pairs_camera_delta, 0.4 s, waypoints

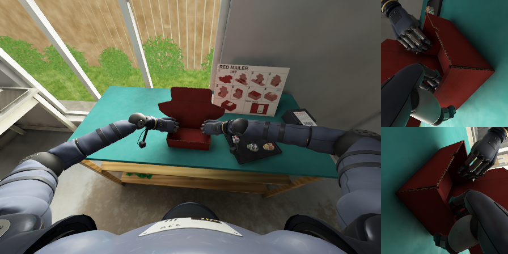R 108 28 723, 3 10 99, -100 -6 4, 31, tips 15 24 124, 21 70 125, 4 70 125, -13 71 122, -27 73 109. L -112 14 733, 7 9 99, -100 -6 7, 31, tips 15 -24 125, 20 -70 125, 4 -70 125, -13 -70 121, -27 -72 109. Base. Head 0 53. Camera 1448, 0 -60 -80

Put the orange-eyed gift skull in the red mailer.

R: position x=+23 y=-12 z=-65 rotation rx=-2.4 ry=+1.4 rz=+6.8 thumb thumb_x=+0 thumb_y=+0 thumb_z=+0 index index_x=+0 index_y=+0 index_z=+0 middle middle_x=+0 middle_y=+0 middle_z=+0 ring ring_x=+0 ring_y=+0 ring_z=+0 little little_x=+0 little_y=+0 little_z=+0 | L: position x=-30 y=-15 z=-64 rotation rx=-2.7 ry=-1.5 rz=-6.7 grip=+1 thumb thumb_x=+0 thumb_y=+0 thumb_z=+0 index index_x=+0 index_y=+0 index_z=+1 middle middle_x=+0 middle_y=+0 middle_z=+0 ring ring_x=+0 ring_y=+0 ring_z=+0 little little_x=+0 little_y=-1 little_z=+0 | base forward=+0 left=+0 turn_left=+0.0
